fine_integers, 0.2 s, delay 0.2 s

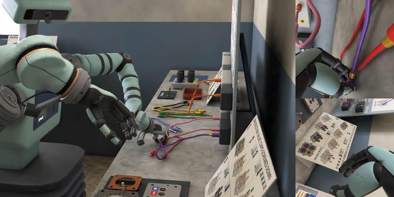R 475 -461 387, 58 -21 -79, 34 94 0, 27, tips 13 20 105, 18 59 106, 4 59 106. L 400 435 14, -12 60 -79, -93 -35 -12, 8, tips 12 -28 105, 18 -49 106, 4 -48 106. Base. Camera 653 -1130 659, -18 94 -28, 98 19 -2
47494,-46136,38707,4225,24501,-1479,2694,1304,1961,10458,1755,5889,10565,377,5941,10556,39979,43465,1400,-21739,14400,6243,792,1184,-2813,10501,1776,-4909,10629,371,-4820,10555,0,0,0

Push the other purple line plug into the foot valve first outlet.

47515,-46138,38695,4220,24501,-1494,2744,1308,1962,10499,1748,5968,10562,380,5944,10552,39934,43450,1300,-21756,14424,6261,0,1179,-2792,10502,1817,-4961,10627,398,-4857,10543,0,-18,-1
